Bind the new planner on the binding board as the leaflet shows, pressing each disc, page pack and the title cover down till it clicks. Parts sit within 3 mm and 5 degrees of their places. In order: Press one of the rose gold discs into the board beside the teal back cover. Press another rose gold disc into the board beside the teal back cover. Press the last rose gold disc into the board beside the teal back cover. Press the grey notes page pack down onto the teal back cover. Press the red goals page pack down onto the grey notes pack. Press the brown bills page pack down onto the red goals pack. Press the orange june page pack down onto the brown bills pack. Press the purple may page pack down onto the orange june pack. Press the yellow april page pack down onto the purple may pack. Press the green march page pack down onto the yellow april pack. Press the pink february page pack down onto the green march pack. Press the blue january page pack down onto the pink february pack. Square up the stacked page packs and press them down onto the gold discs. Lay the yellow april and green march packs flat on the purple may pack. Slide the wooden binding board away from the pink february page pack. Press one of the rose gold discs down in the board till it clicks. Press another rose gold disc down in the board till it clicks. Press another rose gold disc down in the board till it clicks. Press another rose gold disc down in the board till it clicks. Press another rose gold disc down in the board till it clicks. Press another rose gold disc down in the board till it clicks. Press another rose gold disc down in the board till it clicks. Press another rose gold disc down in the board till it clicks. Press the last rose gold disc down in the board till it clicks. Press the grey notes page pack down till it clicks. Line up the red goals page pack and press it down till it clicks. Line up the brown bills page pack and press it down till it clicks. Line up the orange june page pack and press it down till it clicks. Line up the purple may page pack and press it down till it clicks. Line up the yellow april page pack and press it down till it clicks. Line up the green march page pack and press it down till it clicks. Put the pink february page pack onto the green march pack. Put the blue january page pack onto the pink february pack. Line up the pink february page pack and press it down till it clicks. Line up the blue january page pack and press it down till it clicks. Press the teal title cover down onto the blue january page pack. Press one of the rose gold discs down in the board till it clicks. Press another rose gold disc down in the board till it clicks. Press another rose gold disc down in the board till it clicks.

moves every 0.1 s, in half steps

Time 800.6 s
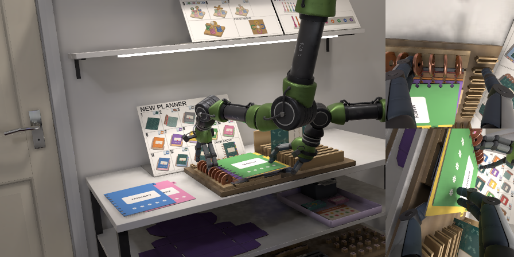C512 R567613615427554541453416527025t500479645i512521647m488521646e685556584 L504612632499600504463496593126t500572645i512428647m488429647e570553551

R487498518
R490496508
R495494502
R496492498
R499492497
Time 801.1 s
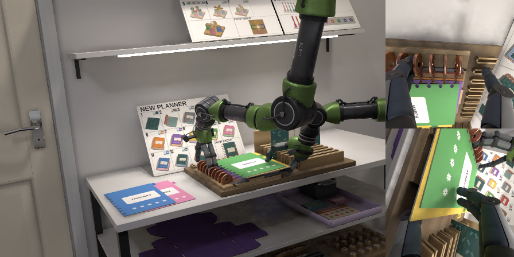C512 R565612617427554541452416526027t500478646i512521647m488521646e682556585 L504612632499600504463496593126t500572645i512428647m488429647e570553551

R499492497
R496492498t500501499
hold
R495494496
R495496496t500504499
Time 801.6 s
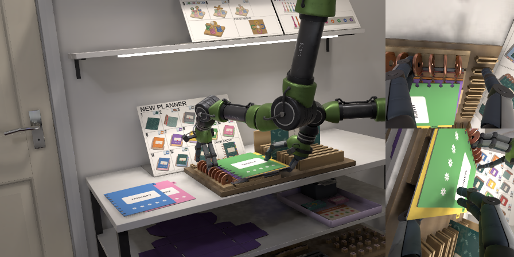C512 R564611617427554541452416526029t500475646i512521647m488521646e682556585 L504612632499600504463496593126t500572645i512428647m488429647e570553551

R494496495
R494496495t500505499
hold
Rt500506498
hold
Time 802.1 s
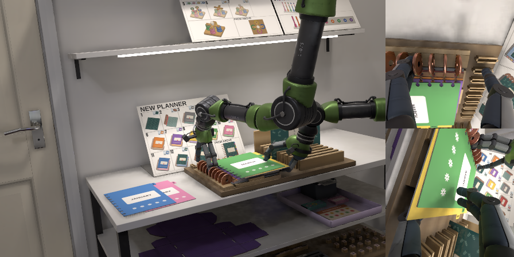C512 R564611617427555541452416526029t500475646i512521647m488521646e681556585 L504612632499600504463496593126t500572645i512428647m488428647e571553551

Rt500507498
hold
Rt500508498
hold
hold
Rt500509498
hold
L499498497
Rt500509498
hold
Rt500510498
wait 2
R498496499
R502500501
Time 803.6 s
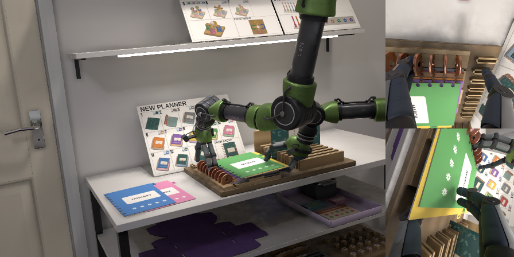C512 R564611617427555541452416526027t500477646i512521647m488521646e681556585 L503612632499600504463496593126t500572645i512428647m488428647e570553551

R504502502
R504504502
R507504503
R509502504t500505498
R513500506t500503498 L503498499
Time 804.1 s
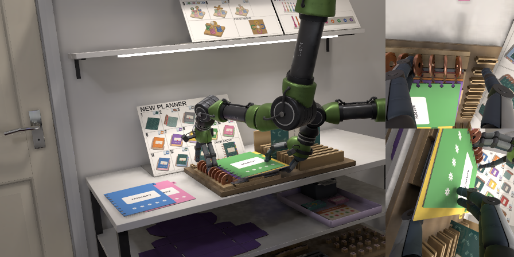C512 R565612617427554541452416526021t500483645i512521647m488521646e682556585 L503612631499600504463496593126t500572645i512428647m488428647e570553551

R514498504t500501499
R510494502
R506490501t500499500
R500490500
R499492497t500499500
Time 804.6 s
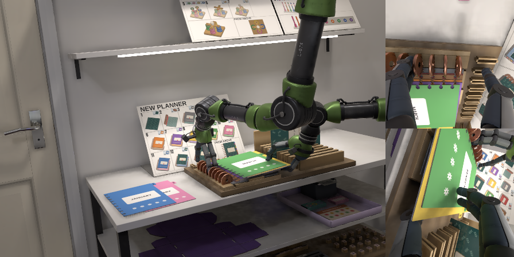C512 R566612618427554541453416526024t500480645i512521647m488521646e683556584 L503612631499600504463496593126t500572645i512428647m488428647e570553551

R497494497
R495494496
R495494496t500501500
R495496496
R495496496
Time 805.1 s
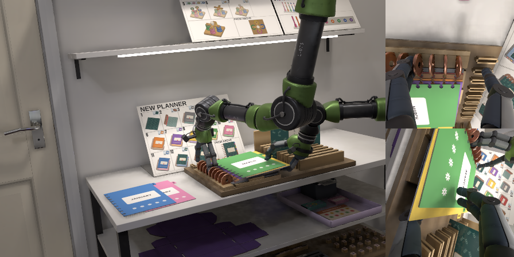C512 R565611618427554541452416526027t500477646i512521647m488521646e682556585 L503612632499600504463496593126t500572645i512428647m488428647e570553551

hold
R496496498
hold
hold
hold
R503500497
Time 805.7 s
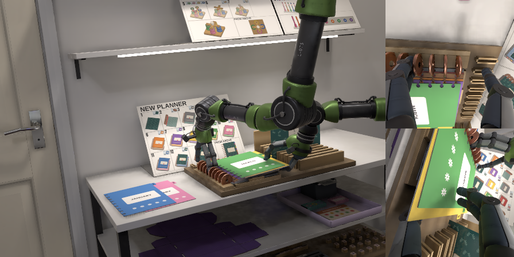C512 R564611617427554541452416526027t500477646i512521647m488521646e681556585 L503612632499600504463496593126t500572645i512428647m488428647e570553551

R503504497t500503499
R503508497
R503510499
R503508499t500503499
R504506500
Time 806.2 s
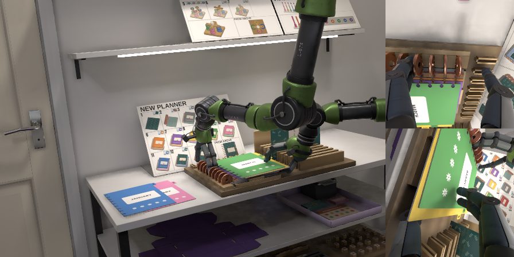C512 R564613617427554541453416526026t500478645i512521647m488521646e681556585 L503612632499600504463496593126t500572645i512428647m488428647e570553551

R510504502t500503500
R514502504
R519498507
R519496507t500498500
R515492505
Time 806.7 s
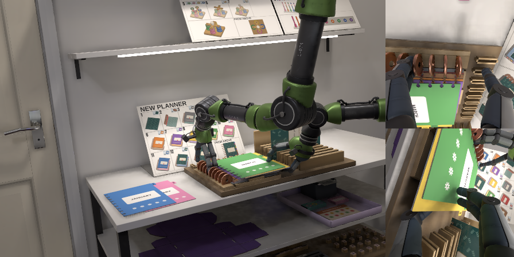C512 R567613618427554541452416526025t500479645i512521647m488521646e683556584 L503612632499600504463496593126t500572645i512428647m488428647e570553551

R510488502
R504486500
R503488499
R500492496
R499494493
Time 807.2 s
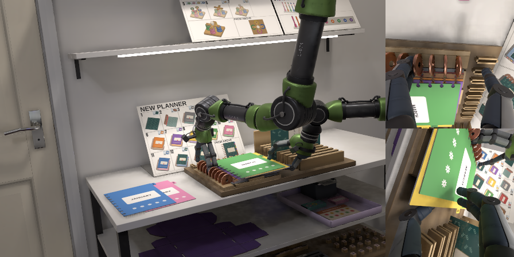C512 R567611618427554541452416526026t500478645i512521647m488521646e684556584 L503612632499600504463496593126t500572645i512428647m488428647e570553551

R497496492
R496498494
R495498496
R495498496
hold
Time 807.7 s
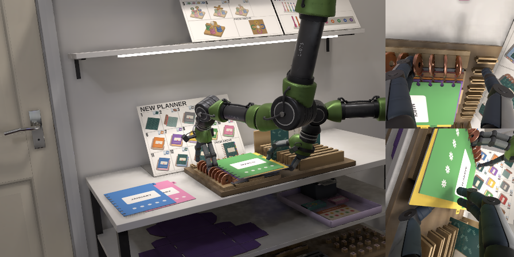C512 R566610617427554541452416526027t500477645i512521647m488521646e684556584 L503612632499600504463496593126t500572645i512428647m488428647e570553551

hold
hold
R499498497t500501501
R497498497
R495498496
R495498497
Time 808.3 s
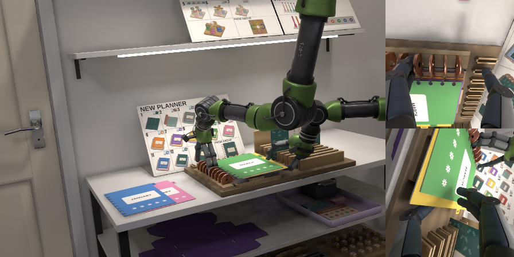C512 R566610617427554541452416526028t500476646i512521647m488521646e683556584 L503612632499600504463496593126t500572645i512428647m488428647e570553551

R495498497t500502499
hold
Rt500503499
hold
Rt500503499
Rt500504499
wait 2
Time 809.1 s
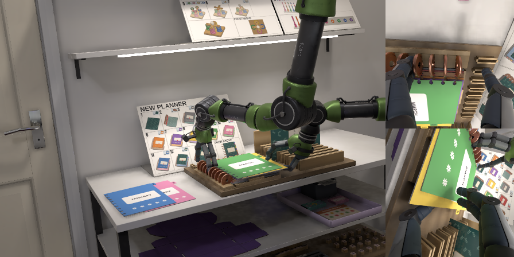C512 R565611617427555541452416526027t500477646i512521647m488521646e683556584 L503612632499600504463496593126t500572645i512428647m488428647e570553551

R496498498
R495496497
R493496497
R493496497
hold
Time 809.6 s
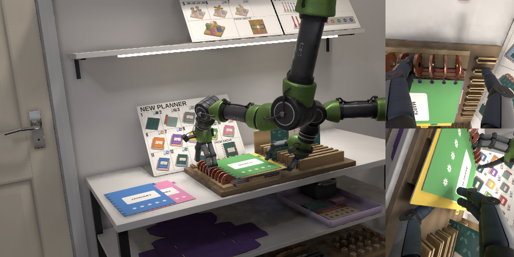C512 R565611617427555541452416526026t500478646i512521647m488521646e682556585 L503612632499600504463496593126t500572645i512428647m488428647e570553551

Rt500503499 Lm500501500
L501498498
hold
hold
R501498498 L499496497
R504500500
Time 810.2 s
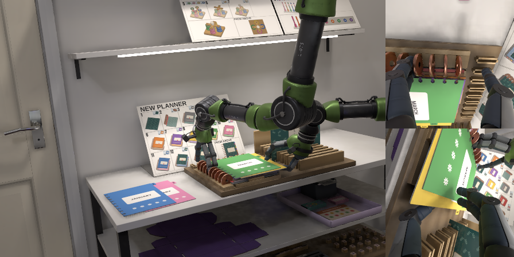C512 R565611617427555541452416526026t500478645i512521647m488521646e682556585 L503612631499600504463496593126t500572645i512428647m488429647e570553551

R509504500 L497496497m500499500
R513506500
R521508492t500502500
R525506483t500501500
R529502471
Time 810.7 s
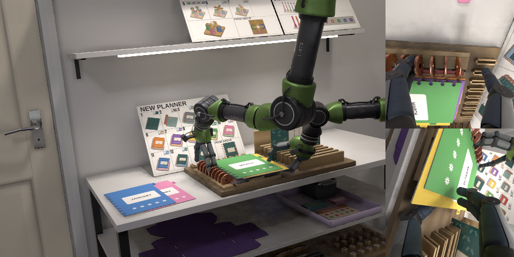C512 R567612616427554541453416526024t500480645i512521647m488521646e685556584 L503612631499600504463496593126t500572645i512428647m488428647e570553551

R527498464t500499500
R531496452
R534494445t500498500
R528484445496500494500
R517476453491500485500
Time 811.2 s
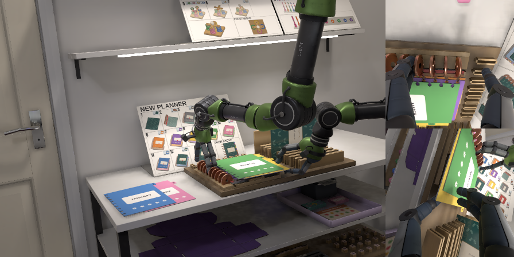C512 R574611606427555541452417527026t500478645i512521647m488521646e691556584 L503612631499600504463496593126t500572645i512428647m488428647e570553551

R494462471487500476500
R475456488484500468500 L500498500
R457458507483500470500
R450468519487500476500t500501500
R448484527491500485500
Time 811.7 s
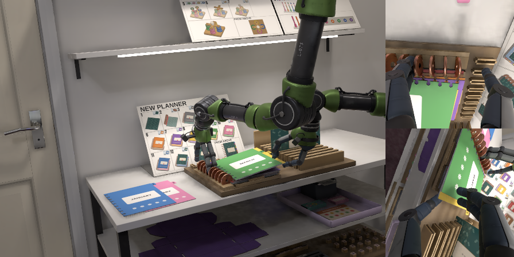C512 R569604604439572534437430535027t500477645i512521647m488521646e678556585 L503612631499600504463496593126t500572645i512428647m488428647e570553551

R452494528
R466504522
R481508513t500501500
hold
hold
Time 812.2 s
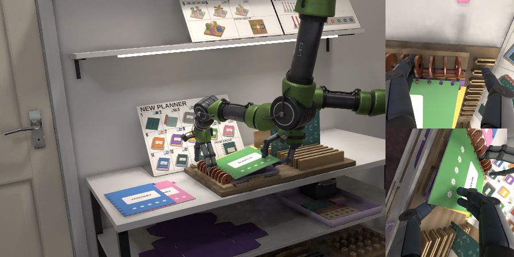C512 R561605608442574533435433536027t500477645i512521647m488521646e668554586 L503612631499600504463496593126t500572645i512428647m488428647e570553551

hold
hold
Rt500502500
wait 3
R503504499 L504498500
R502508501
R502512501 L504500500
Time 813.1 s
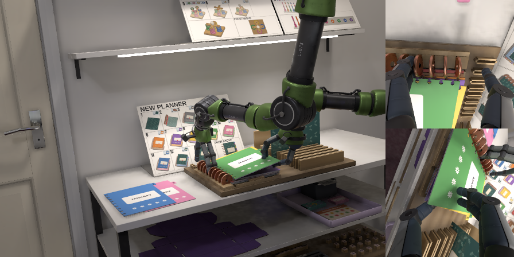C512 R562606608442574533435433536026t500478646i512521647m488521646e669554586 L503612631499600504463496593126t500572645i512428647m488428647e570553551

R500510500
R501510498t500500501 L503502499
R501508498 L503504499
R503508499 L503508499501500503500
R502506501t500500499 L503510499503500503500
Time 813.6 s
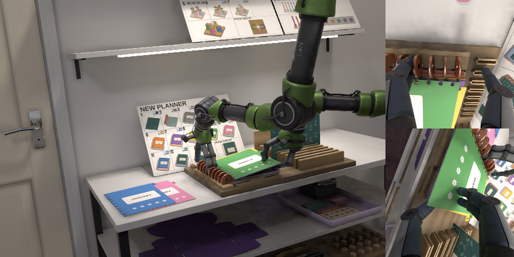C512 R561608608441574533435433536025t500479646i512521647m488521646e668554586 L503612632499600504463496593126t500572645i512428647m488427646e570553551

R500508500 L503514497m500501500
R499508502501500503500 L504520495505500503500
R497508501t500497500 L503522495m500503501
Rt500496501 L503526493505500503500
R500506500t500495502 Li500501500m500505502
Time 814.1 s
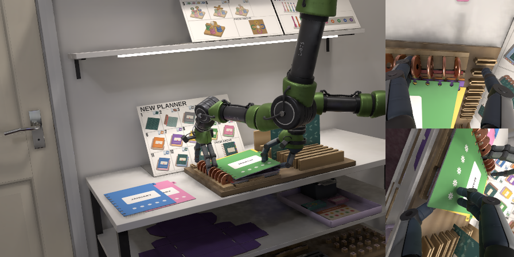C512 R561608608440573533436432536022t500482644i512521647m488521646e668554586 L503613632498600504463495593126t500572645i512427647m488425645e570553551

R500506500t500494502 Li500502500m500506503
Rt500493502
Rt500492503 Lm500507503
Rt500491503 Lm500508504
Rt500490503
Rt500490503 Lm500509504
Rt500489503 Lm500509504
Lm500510504
Rt500488503 L505522494
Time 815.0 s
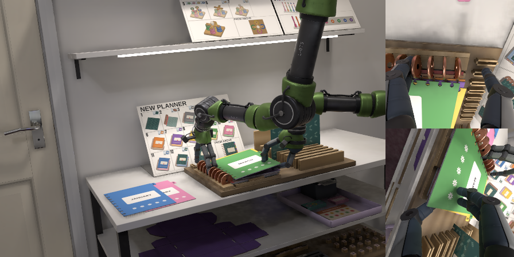C512 R561608608440573533436432536023t500481645i512521647m488521646e668554586 L503613632499600503462497593126t500572645i512429646m488426646e569553552

R500504500 L505516494m500510504
R501500498499500497500t500487503 L504510495505502503500m500511504
R503498499 L504504495
R503496497t500488502 L503500497504502502500i500500501
R503494497 L501494498i500499500m500510503
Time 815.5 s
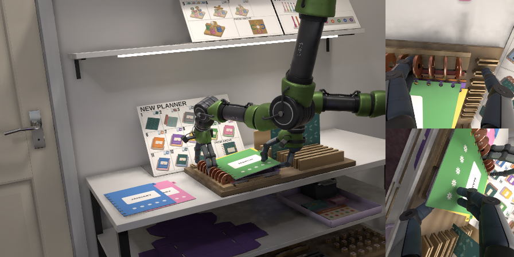C512 R561608608441574533436433536027t500477646i512521647m488521646e668555586 L503613631500600502463498593126t500572645i512429647m488429647e570553552

R505494498 L501492498503500503500
R505494498 L500490500
R505494498t500494501 L502492501m500505501
Rt500496501 L502492501m500504501
Rt500498500 Lm500503501
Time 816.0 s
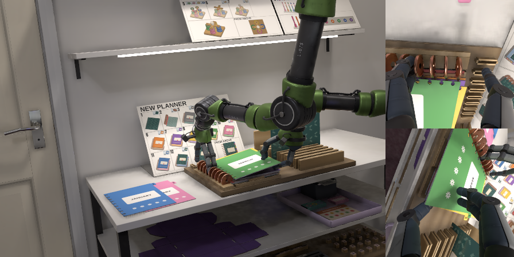C512 R561606608441574533435433536033t500472647i512521647m488521646e668555586 L503612631499600503463497593125t500572645i512428646m488433648e570553551

Rt500499500 Lm500502500
Rt500501500 Lm500501500
Rt500502500 Lm500501500
Rt500503500 L502496501m500501500
Rt500503499 L500486500m500501500
Rt500503499 L501476498m500500499
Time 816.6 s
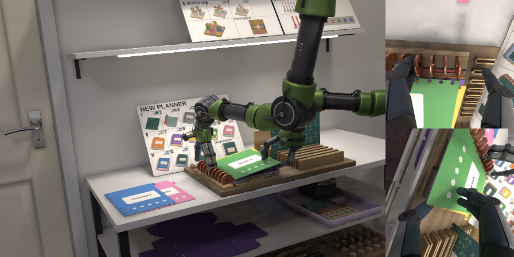C512 R561606608441574533435433536030t500474647i512521647m488521646e669555586 L503611631499600504463496593126t500572645i512428646m488431647e570553551

Rt500504499 L501466498
L503462497m500499500
Rt500503499 L506466496501500498500
L514474493500500496500m500498500
Rt500502499 L533484482501496489500
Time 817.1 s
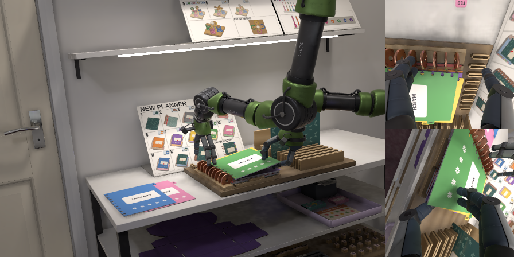C512 R561606608441574533435433536027t500477645i512521647m488521646e669554586 L503604631499600504463496593126t500572645i512428646m488429647e571553551

Rt500502500 L552490469500494485500
L565496459502490481500
L571500456503490479500
L571502456504490478500
L568504458504492478500
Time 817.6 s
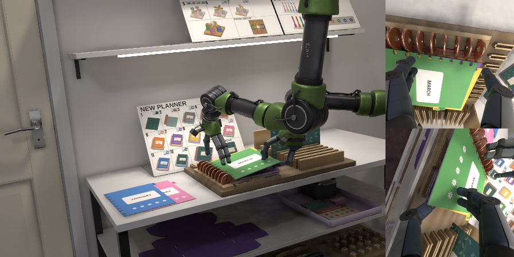C512 R561606608441574533435433536025t500479645i512521647m488521646e669554586 L516604623512599506457500590126t500572645i512428646m488429647e578555543

L554510470501494483500
Rt500499500 L537518482501496489500
L521522492
L512522499
L504520500
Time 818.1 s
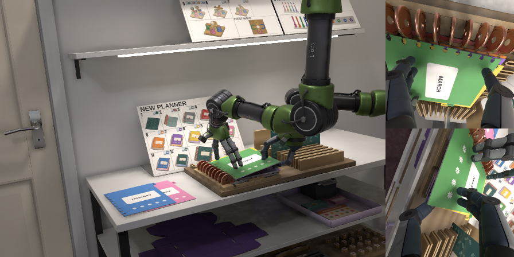C512 R561606608441574533435433536027t500477646i512521647m488521646e669554586 L524607619520598507454503589126t500572645i512428646m488429647e582556539

Rt500501500 L503518499
hold
L503504499i500501500
hold
hold
R501496498
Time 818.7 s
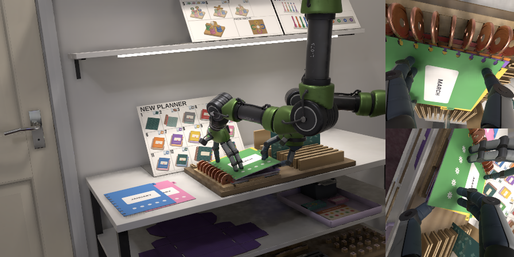C512 R561606608441574533435433536027t500477646i512521647m488521646e669554586 L524609619520598507454503589126t500573645i512428646m488429647e582556539

R503494499 Li500502501
R509494495
R515496491
R521498488 Li500503501
R526500486
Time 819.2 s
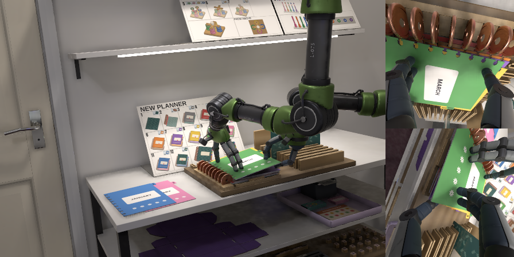C512 R564606607441574533435433536027t500477646i512521647m488521646e670555586 L524609619520598507454503589126t500573645i512428646m488429647e582556539

R527500484
R529500485
R526502486t500502499 Li500503501
R524504487
R521506488 Li500503502
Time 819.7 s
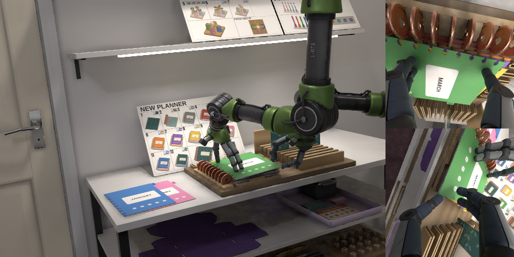C512 R569606604441574533435433536025t500479645i512521647m488521646e676555585 L524610619520598507454503589126t500573645i512430647m488429647e582556539

R520508490 Li500501501
R520506490t500499500 Li500499500
R520506490 Li500498499
Rt500499501
hold
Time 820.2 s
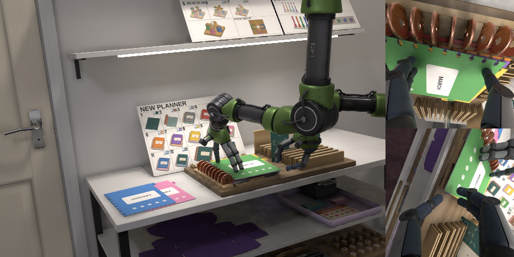C512 R572608602441574533435433536026t500478645i512521647m488521646e680556584 L524610619520598507454503589126t500573645i512429647m488429647e582556539

R503502499
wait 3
R503498499
L501500498
L501502498
L500502500500498500500
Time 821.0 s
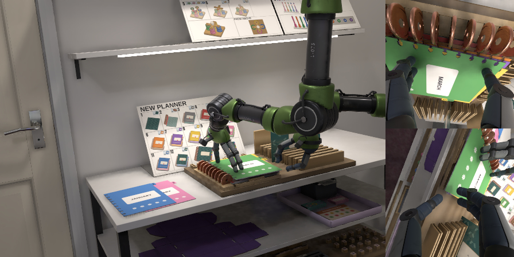C512 R572608602441574533435433536026t500478646i512521647m488521646e680556584 L524610619520598507454503589126t500573645i512429647m488429647e582556539

L498502504500496500500
L495500506500494500500
L494500508500492500500
L494500508500492500500
L494500508500492500500
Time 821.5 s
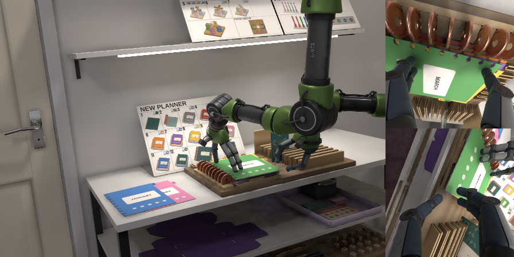C512 R572608602441574533435433536026t500478646i512521647m488521646e680556584 L523610621520598508451502587126t500572645i512428647m488429647e581556539

L495500506500492500500
hold
hold
Li500501500
hold
Lt500501500
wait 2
L503504499
L502508501
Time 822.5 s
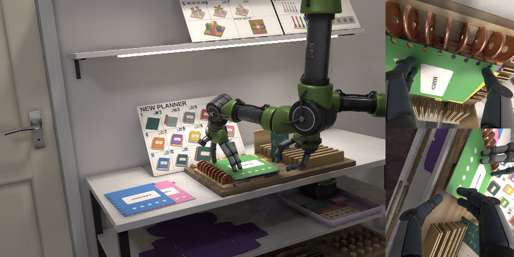C512 R572608602441574533435433536026t500478646i512521647m488521646e680556584 L522610621519598509448502585126t500573646i512428646m488429647e581556540

L499508502498498499500
L498508504498496499500
L496508505498494499500
L493508506498494499500i500502501
L493508506498494499500
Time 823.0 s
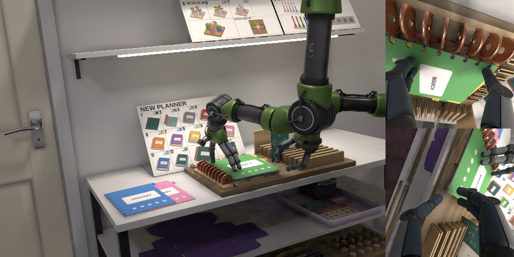C512 R573608602441574533435433536026t500478646i512521647m488521646e680556584 L521610623519598510445502584126t500573645i512427646m488429647e580556541

L494508504498494499500
Lt500499500i500504502
hold
Li500505502
Li500506502
hold
Li500507503
Lt500499501
Li500507503
L497508497i500508502
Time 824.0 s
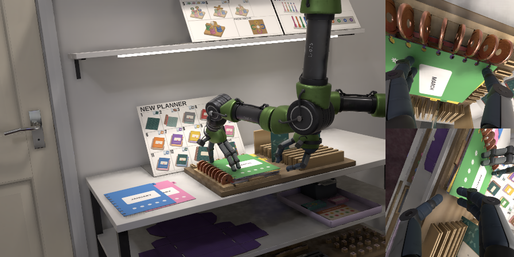C512 R573608602441574533435433536026t500478646i512521647m488521646e680556584 L520610623519598510444502583126t500573645i512427646m488429647e580555541

L494508495t500498501i500508502
L489508495i500509502
L489508495
hold
hold
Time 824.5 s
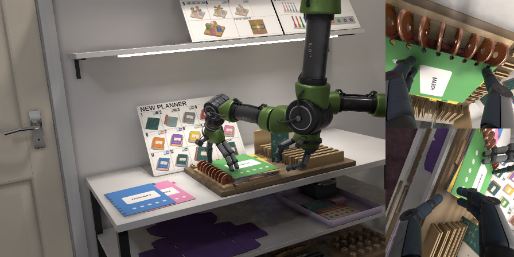C512 R573608602441574533435433536026t500478646i512521647m488521646e680556584 L519610623519598510444502583126t500573646i512429646m488429647e579555542

hold
L500508496
L503506495i500507503
L503506493
L502506492t500497500
Li500505502
hold
Lt500497501
Li500504501
Li500503501
